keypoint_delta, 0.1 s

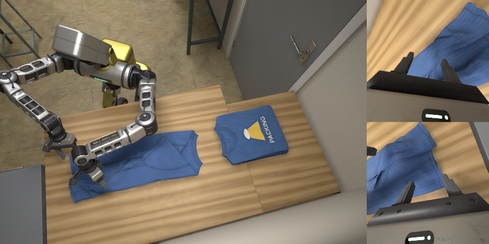R -514 1134 276, 16 86 -48, -99 14 -9, 70. L -348 1105 153, 14 93 -35, -70 34 63, 70. Base. Camera 1223, 2 93 38, 100 -3 0

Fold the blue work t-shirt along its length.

R496507502503497499503496494 L477506493492497480509496502 B500500500
